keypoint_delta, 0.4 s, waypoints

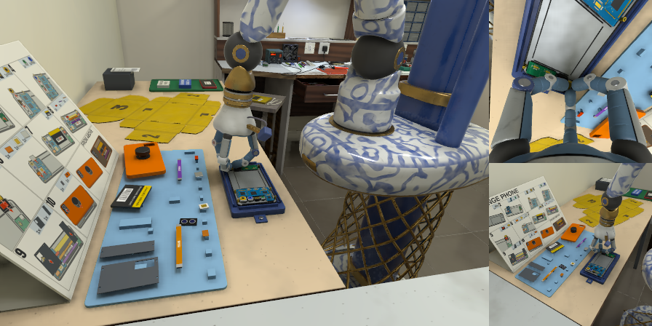R -19 337 605, -8 100 -3, -97 -9 -21, 8, tips 0 -12 132, 10 5 133, -11 6 133. Base. Camera 360, 2 47 88, 100 -5 0

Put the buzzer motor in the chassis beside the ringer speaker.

R500500500506501500495500498t500498500i503502500m498501500 B500500500
